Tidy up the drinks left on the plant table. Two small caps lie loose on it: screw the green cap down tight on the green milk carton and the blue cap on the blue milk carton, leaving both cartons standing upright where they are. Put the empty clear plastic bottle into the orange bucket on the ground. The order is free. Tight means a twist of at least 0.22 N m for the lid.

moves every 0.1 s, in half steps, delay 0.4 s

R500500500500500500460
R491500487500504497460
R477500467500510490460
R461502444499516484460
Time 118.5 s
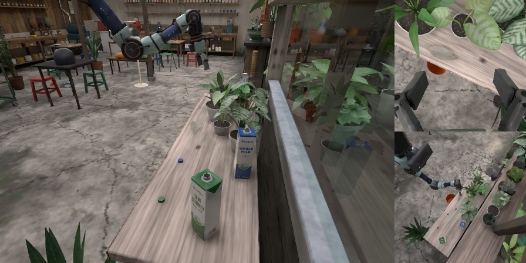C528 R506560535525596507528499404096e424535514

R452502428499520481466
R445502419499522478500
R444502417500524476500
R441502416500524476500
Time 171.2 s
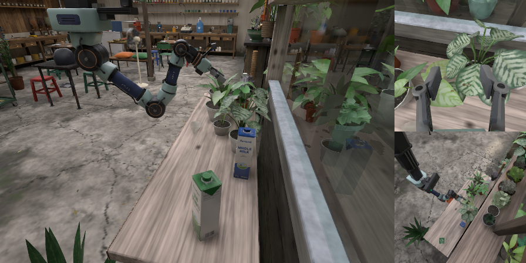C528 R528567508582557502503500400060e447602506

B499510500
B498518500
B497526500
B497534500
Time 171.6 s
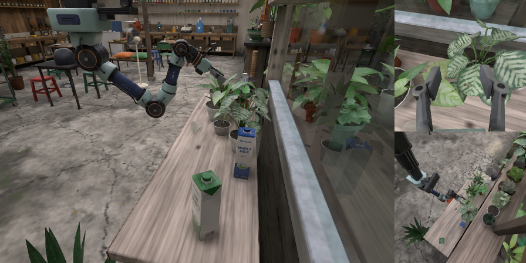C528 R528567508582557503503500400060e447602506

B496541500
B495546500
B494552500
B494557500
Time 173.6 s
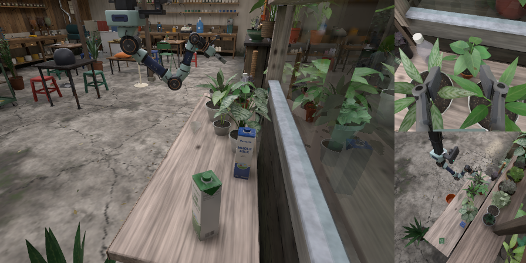C528 R542567625582557503504500400060e462602625

B497533500
B498525500
B498517500
B499509500
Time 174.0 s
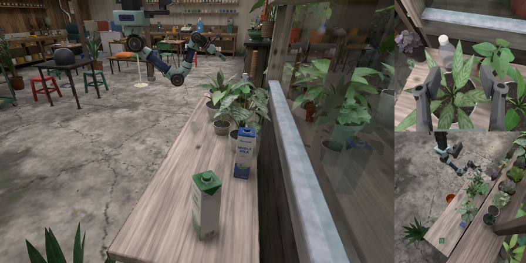C528 R545567644582557503504500400060e463602641

hold
hold
hold
hold
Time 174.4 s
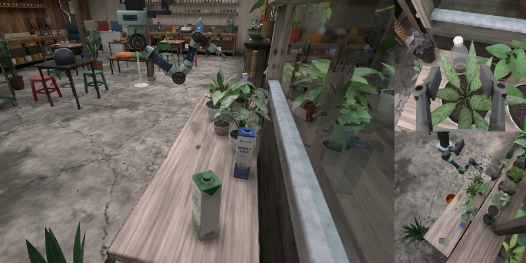C528 R546567656582557503504500400060e465602653

hold
R523518501499500506500
R547536504499500513500
R571552507500500517500
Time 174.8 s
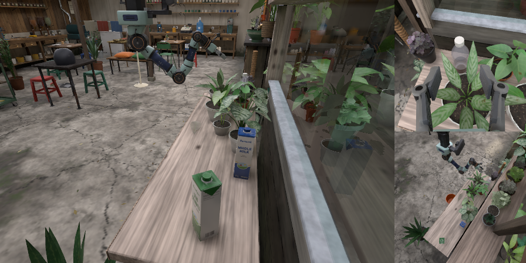C528 R546567656582557503504500400060e465602653

R586562508499500520500
R591568507499500523500
R588568507499500523500
R572556506500498517500
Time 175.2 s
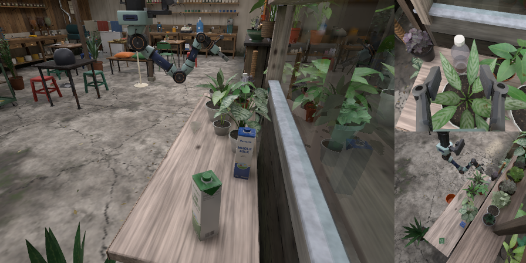C528 R555573657577564503504500400060e467600653

R552540505498498511500
R528522502499500506500
hold
hold
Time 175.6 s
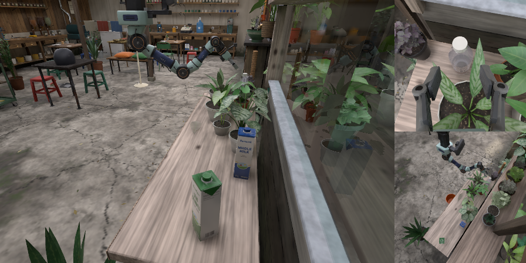C528 R571586658567574503504500400060e473593654

hold
R513508501
R527516500
R537522501
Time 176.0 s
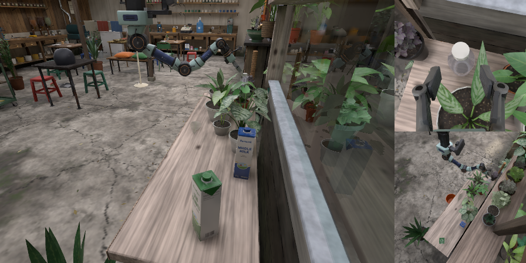C528 R576590658564577503504500400060e476588654

R540524501
R538522502
R533518501
R524514500
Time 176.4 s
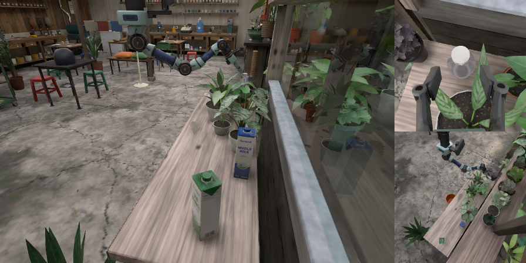C528 R581593658564577503504500400060e477586654

R517510500
R507504500
hold
hold
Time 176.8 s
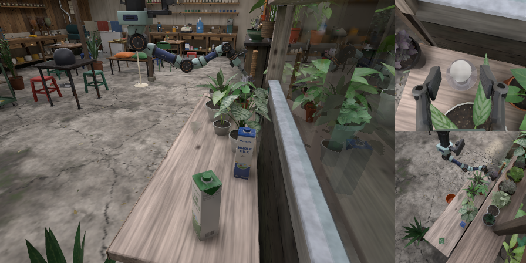C528 R588597658564577503504500400060e480581654

R500500500500500500469
hold
hold
hold
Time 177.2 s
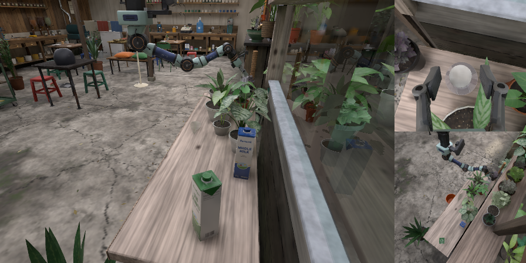C528 R589597658564577503504500400060e480580654

hold
hold
hold
hold
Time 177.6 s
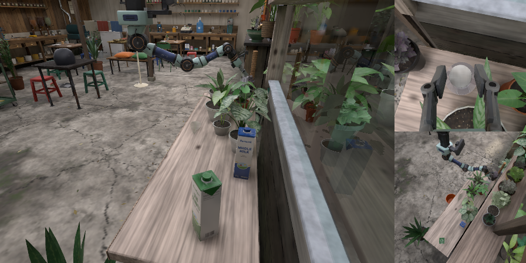C528 R589597658564577503504500400032e480580654

R500476500
R500450503
R500416503500500497500
R498396504
R496384505
R496384505500498500500
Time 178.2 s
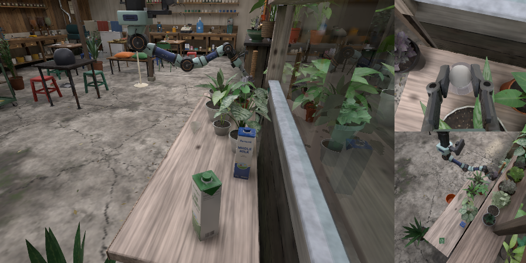C528 R589596658564577503504500400032e480579654

R492386503500498497500
R488386501499500496500
R486382500500500493500
R484388501500500493500
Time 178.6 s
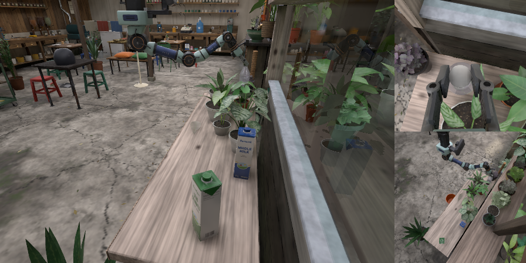C528 R588572659565576503504500400032e485566655

R482388498500500493500
R481386497500500493500
R480390485501502492500
R479404466501506494500
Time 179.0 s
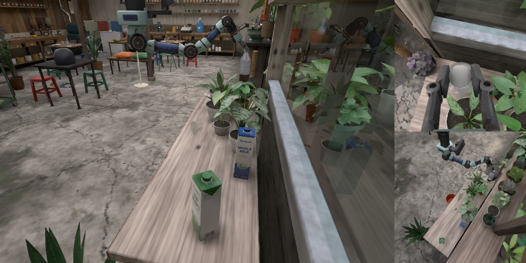C528 R586548660568573503505500400032e488553655

R477430433501510494500
R479464404500516497500
R478488388500518500500
R480496384500520500500
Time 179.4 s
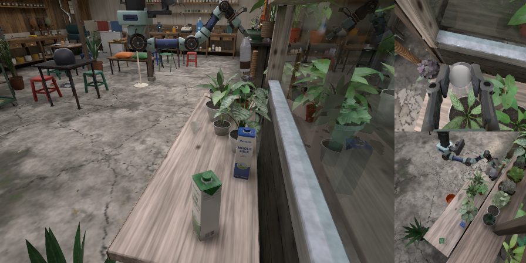C528 R582527659572570503504500400032e488543655

R480502384500520500500
R478502386498520501500
R476500385498518501500
R473500385500520500500
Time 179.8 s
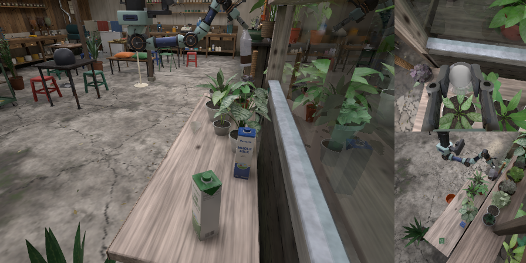C528 R576517638573568495493500400032e488539643

R468500385500520500500
R465500388500520500500
R464500389500520500500
R461500388500520500500
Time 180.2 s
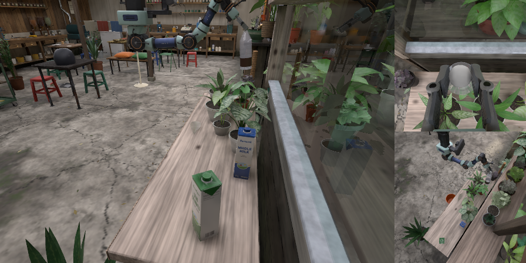C528 R571517614572568485479500402032e486540630

R459500392497520500500
R455500390497520500500
R450500394500520500500
R445498394500520500500
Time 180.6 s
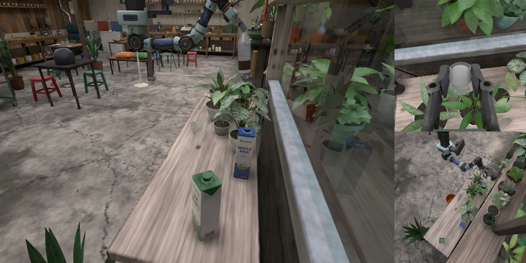C528 R563517590569568475465501406032e482541618

R444500400500520500500
R440500400500520500500
R437500403498520501500
R432500403498520501500
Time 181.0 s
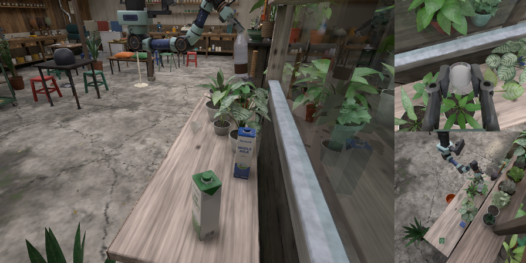C528 R553517567565568466453501412032e477541607

R429500406500520500500
R425502411500520500500
R422502413500520500500
R420504417497520500500
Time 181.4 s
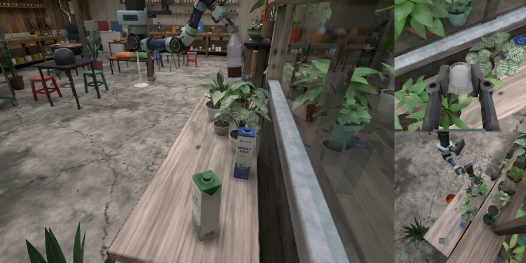C528 R540517546559568456440500420032e470541597

R415506420497520500500
R411512428499518498500
R409524439499518498500
R406538449497518500500
